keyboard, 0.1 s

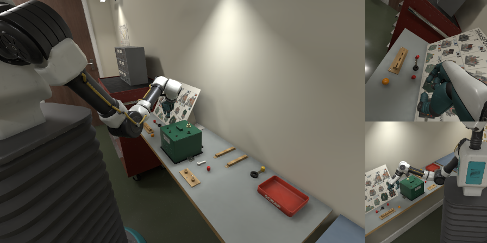R -107 411 903, -4 100 3, -34 -4 94, 14, tips 17 26 107, 17 67 107, 6 43 74, -10 40 66, -22 39 60. Base. Camera 1333, -1 44 90, 100 3 0

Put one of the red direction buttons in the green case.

> a8 f15 w16 e1 x2
